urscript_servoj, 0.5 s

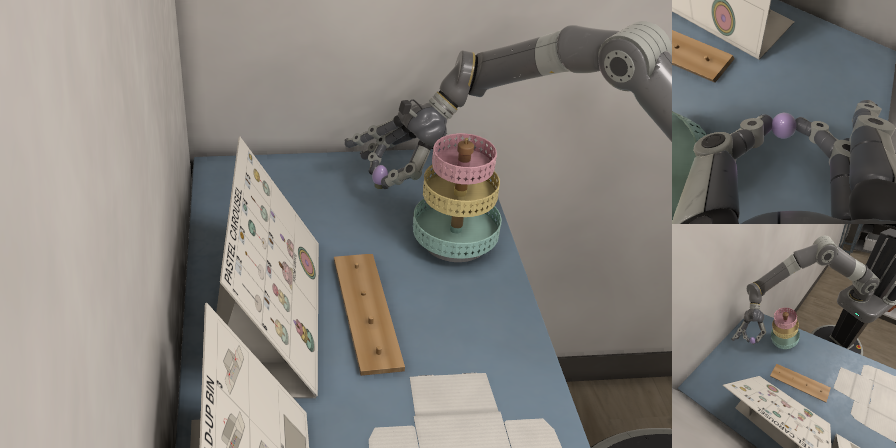R joints 24 50 -3 73 40 65 -38, 809 -148 85, 50 51 -70, 75 -65 7, 27, tips 0 -27 175, 30 102 174, 0 24 177, -30 99 175. Torso joints 693. Base. Camera 337 1482 1245, 26 -75 -61, -94 -34 1
servoj([0.4139, 0.8745, -0.0483, 1.2661, 0.7011, 1.1424, -0.6600])
rq_move(210)
set_thumb([0.000, -0.027, 0.175])
set_index([0.030, 0.102, 0.174])
set_middle([0.000, 0.024, 0.177])
set_ring([-0.030, 0.099, 0.175])
set_torso([0.693])
set_base([0.000, 0.000, 0.0000])

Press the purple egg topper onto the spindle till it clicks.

servoj([0.4001, 0.7682, -0.0698, 1.2954, 0.6616, 1.1825, -0.5887])
rq_move(234)
set_thumb([0.000, -0.001, 0.164])
set_index([0.030, 0.108, 0.170])
set_middle([0.000, -0.014, 0.158])
set_ring([-0.030, 0.098, 0.175])
